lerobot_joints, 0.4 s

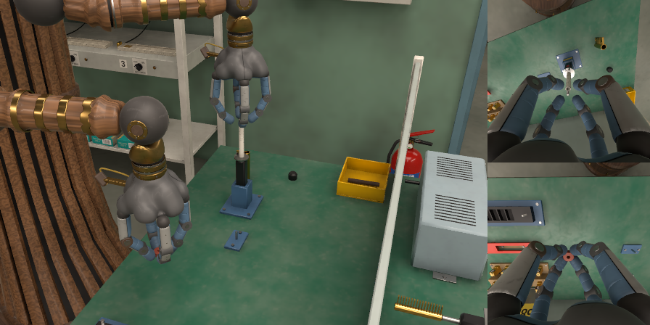R joints 22 39 -66 70 35 -88 -32, 713 -85 908, 0 0 -100, 35 94 0, 14, tips 0 -17 177, 17 0 178, 0 17 178, -17 0 178. L joints -56 58 104 112 -54 -91 -97, 571 287 1027, 2 -2 -100, -80 61 -2, 31, tips 0 25 179, 26 0 178, 0 -25 179, -24 0 178. Torso joints 599. Camera 1369 -505 1550, -61 61 -50, 71 70 -1
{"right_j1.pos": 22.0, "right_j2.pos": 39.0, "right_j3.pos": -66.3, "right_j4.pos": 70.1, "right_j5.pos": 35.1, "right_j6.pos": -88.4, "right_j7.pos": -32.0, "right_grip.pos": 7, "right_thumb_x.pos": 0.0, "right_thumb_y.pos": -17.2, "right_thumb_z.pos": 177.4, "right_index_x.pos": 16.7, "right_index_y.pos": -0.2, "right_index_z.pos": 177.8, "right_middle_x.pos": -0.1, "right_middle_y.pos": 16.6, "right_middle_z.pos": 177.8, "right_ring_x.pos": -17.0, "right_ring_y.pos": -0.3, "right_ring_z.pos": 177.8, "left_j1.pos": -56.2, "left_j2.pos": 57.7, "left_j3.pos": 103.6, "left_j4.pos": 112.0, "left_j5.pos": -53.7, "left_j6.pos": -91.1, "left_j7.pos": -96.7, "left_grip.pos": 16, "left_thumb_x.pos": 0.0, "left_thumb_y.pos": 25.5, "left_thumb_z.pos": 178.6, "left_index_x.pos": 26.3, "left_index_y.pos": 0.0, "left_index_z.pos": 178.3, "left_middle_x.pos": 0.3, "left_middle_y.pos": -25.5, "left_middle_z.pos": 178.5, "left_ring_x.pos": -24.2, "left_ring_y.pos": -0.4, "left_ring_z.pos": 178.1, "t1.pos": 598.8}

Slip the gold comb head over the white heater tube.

{"right_j1.pos": 22.0, "right_j2.pos": 39.0, "right_j3.pos": -66.3, "right_j4.pos": 70.2, "right_j5.pos": 35.1, "right_j6.pos": -88.5, "right_j7.pos": -32.0, "right_grip.pos": 0, "right_thumb_x.pos": -1.0, "right_thumb_y.pos": 0.8, "right_thumb_z.pos": 166.4, "right_index_x.pos": -9.3, "right_index_y.pos": 1.3, "right_index_z.pos": 161.1, "right_middle_x.pos": -1.3, "right_middle_y.pos": -6.6, "right_middle_z.pos": 163.5, "right_ring_x.pos": 10.0, "right_ring_y.pos": -4.0, "right_ring_z.pos": 159.8, "left_j1.pos": -54.3, "left_j2.pos": 58.4, "left_j3.pos": 102.5, "left_j4.pos": 117.2, "left_j5.pos": -55.4, "left_j6.pos": -94.2, "left_j7.pos": -100.0, "left_grip.pos": 18, "left_thumb_x.pos": 0.0, "left_thumb_y.pos": 27.0, "left_thumb_z.pos": 178.6, "left_index_x.pos": 27.0, "left_index_y.pos": 0.0, "left_index_z.pos": 179.0, "left_middle_x.pos": 0.3, "left_middle_y.pos": -26.6, "left_middle_z.pos": 178.5, "left_ring_x.pos": -26.8, "left_ring_y.pos": -0.4, "left_ring_z.pos": 178.1, "t1.pos": 598.2}
